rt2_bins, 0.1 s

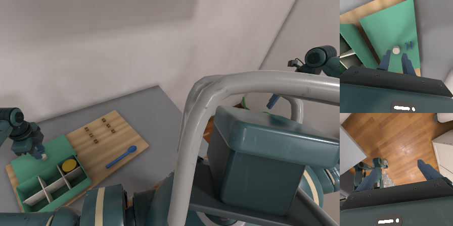R 330 -453 276, 0 0 -100, 0 -100 0, 110. L 414 509 71, -1 0 -100, 100 0 -1, 31. Base. Camera -34 143 725, 64 -22 -74, -24 -97 9

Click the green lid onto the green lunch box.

0 128 128 128 128 128 128 0 128 128 124 128 128 128 184 128 128 128
